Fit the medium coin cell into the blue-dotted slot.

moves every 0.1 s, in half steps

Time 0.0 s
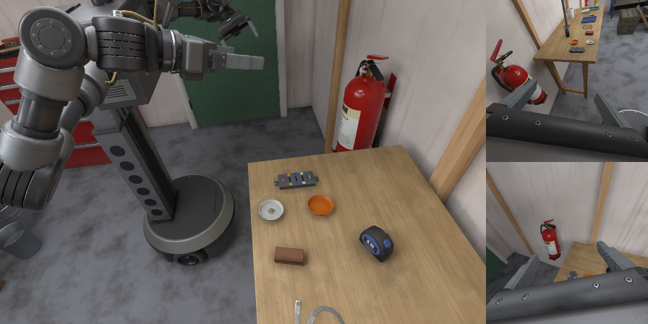C544 R495554374584537540547486413110e398569324 L489600506536551422409537482110e453591614

hold
R498506500
R496518500500500500497
R494540496
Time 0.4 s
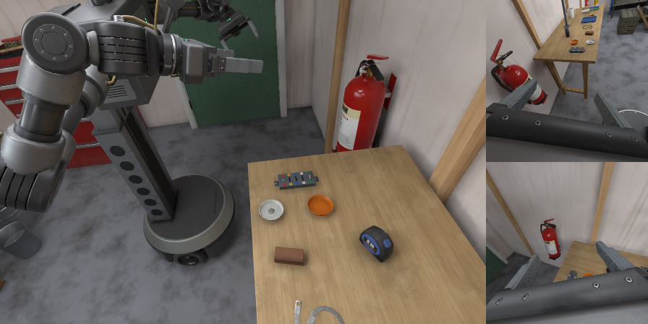C544 R495556374584537540547486413107e398571324 L489600506536551422409537482110e453591614

R492564494500502502492
R488588490502506502500
R486602490502510502488
R488610488502514504500
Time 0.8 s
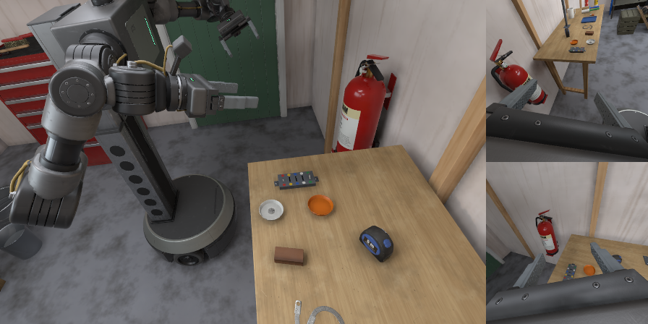C544 R492576372585538536543488411087e395588327 L489600506536551422409537482110e453591614

R490610488502516508485e468584525
R490612488502520510500e454566523
R490612488502522510484e448552523
R492614486504526510500e455558529
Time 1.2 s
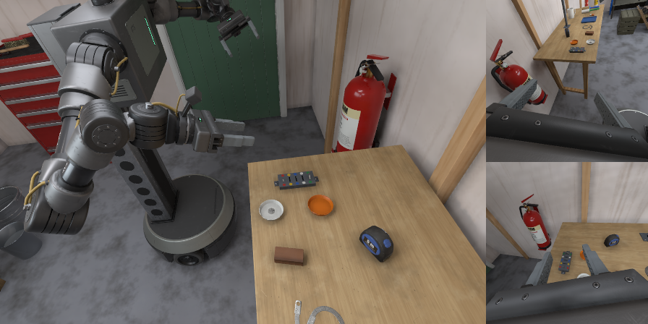C544 R491600370587543524530492405057e387604332 L489600506536551422409537482110e453591614

R496612484504530510486
R498614484504532512500
R500614484504534512496
R504614484506534512500
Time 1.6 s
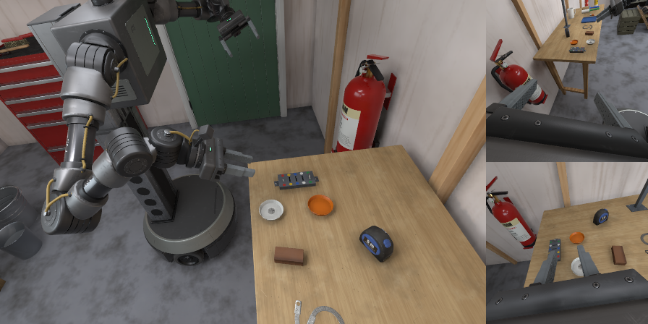C544 R490624366587550505507497400040e381618341 L489600506536551422409537482110e453591614

R506614484506534512500
R510608486504530512500
R514600490504524510500
R518582492502516506500
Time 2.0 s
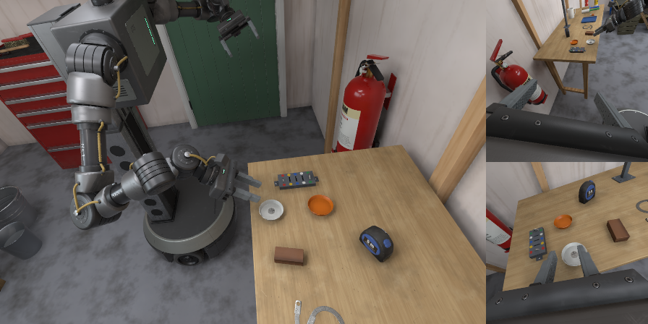C544 R493644364582556491489500401040e381635356 L489600506536551422409537482110e453591614

R518566494500510504500
R514546496
R510528496
R506514498
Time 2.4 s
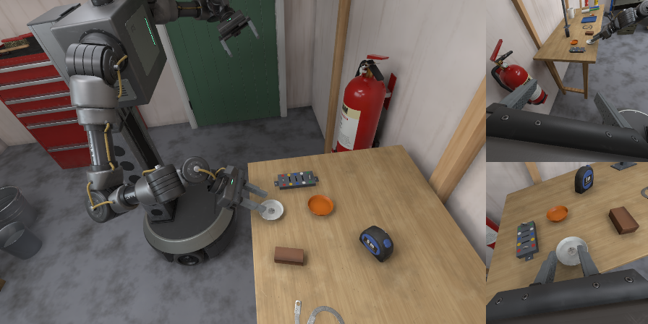C544 R496655363581558487485500401040e382644368 L489600506536551422409537482110e453591614

hold
hold
hold
hold
R504500498500500500495
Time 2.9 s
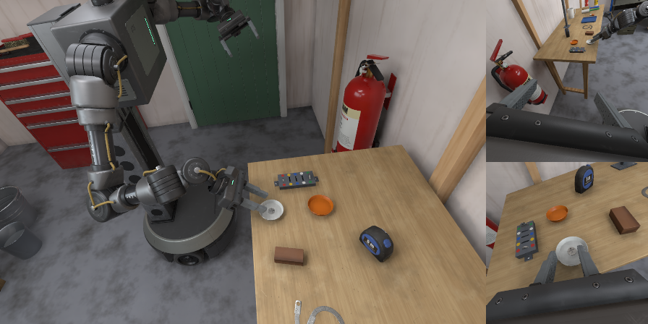C544 R496655363581557487485500401040e382645369 L489600506536551422409537482110e453591614

R508502496
R514504492502500500495
R518508490502500500495
R518512488500500500496
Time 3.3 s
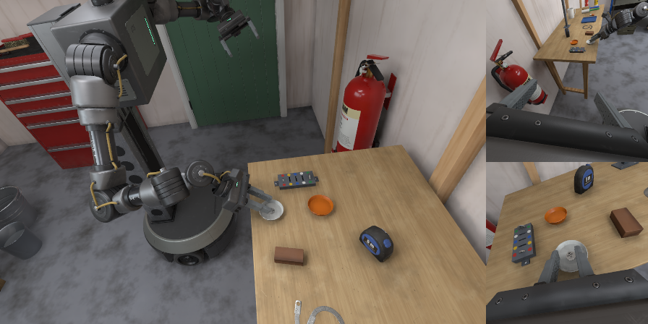C544 R499656361581558488485500401028e384645368 L489600506536551422409537482110e453591614

R516516490
R510512494
R502510498
R498508500e498506514
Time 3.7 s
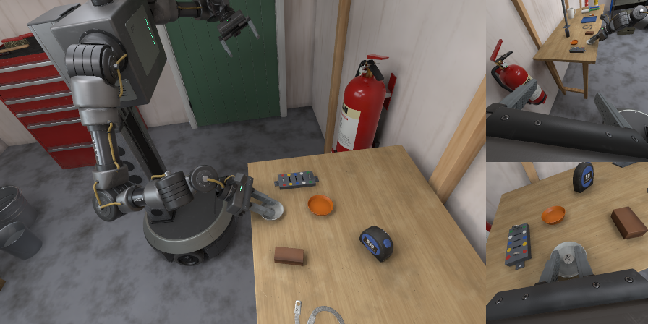C544 R501659360581557488485500401028e385646370 L489600506536551422409537482110e453591614

R498508500
R500506500
hold
R500502500
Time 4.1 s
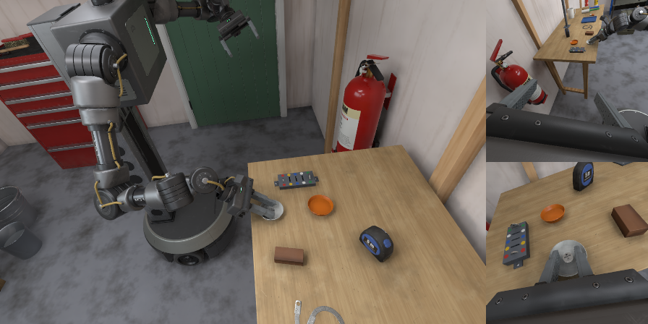C544 R501660360581557488485500401028e385647372 L489600506536551422409537482110e453591614

R500502500500500500495
hold
R500500502500500500495
hold
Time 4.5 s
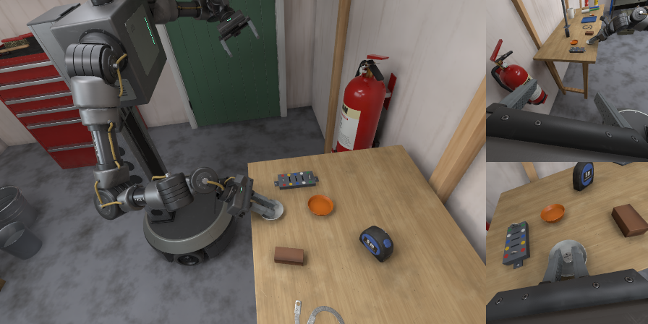C544 R501660360581557488485500401020e385647372 L489600506536551422409537482110e453591614

R500500500500500500495
hold
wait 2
R500494500
R500486500
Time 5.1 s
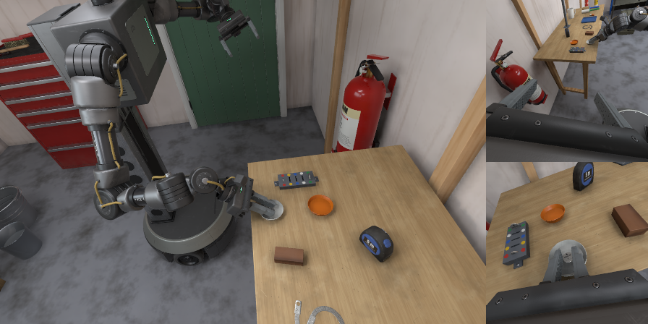C544 R501660360581557488485500401019e385647372 L489600506536551422409537482110e453591614

R504476504502500502500
R510468510508502506500e539480461
R516466516524512512500e573472453
R520470518538524519500
